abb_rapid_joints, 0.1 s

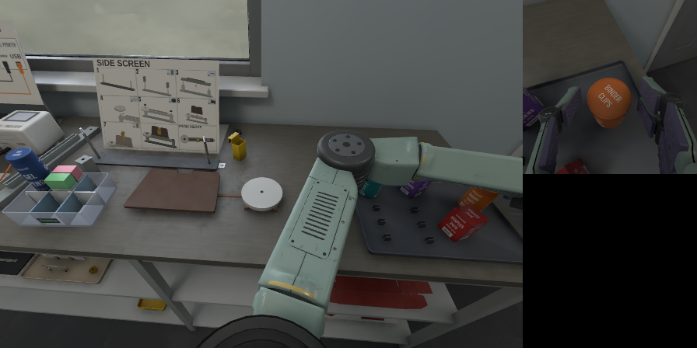R joints 19 96 85 92 132 91 -85, 622 -569 100, 68 -30 -67, -41 -91 0, 69. Torso joints 555. Base. Head 0 44. Camera 238 0 509, 72 0 -69, 0 -100 0
MoveAbsJ [18.8,95.9,85.3,92.0,131.7,91.0,-84.7], vmax, fine, tool0;
g_MoveTo 68.5;
Set_torso [555.2];
Set_base [0.0,0.0,0.0];
Set_head [0.0,43.9];

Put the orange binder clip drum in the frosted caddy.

MoveAbsJ [18.7,95.3,85.9,92.3,132.3,90.6,-85.2], vmax, fine, tool0;
Set_base [-0.1,-0.2,0.0];
